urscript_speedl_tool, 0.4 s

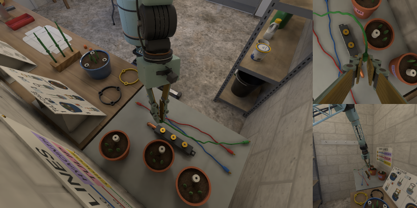R 8 544 273, 2 93 -37, -90 -14 -41, 13. Camera 734, -1 86 52, 100 1 0

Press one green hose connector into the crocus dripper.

speedl(in_tool([0.130, 0.052, 0.052, -0.06, 0.59, 0.38]), a=5)
rq_move(254)
